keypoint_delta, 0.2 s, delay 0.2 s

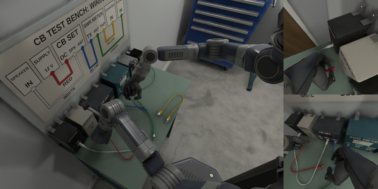R -46 653 450, 10 70 -71, -81 47 35, 12, tips 18 28 106, 17 66 108, 7 44 74, -10 40 66, -21 39 60. L -200 713 316, -15 86 49, 42 -39 82, 0, tips 18 -35 106, 19 -56 108, 7 -45 62, -10 -43 55, -22 -42 50. Base. Camera 1602, 0 80 60, 100 1 0

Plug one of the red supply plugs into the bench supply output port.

R500500500504498499497502502t500500500m500499500r500500500l500500500 L493502501503499503504500503t501490495i502511494m500500500r500500500l501501500 B500500500
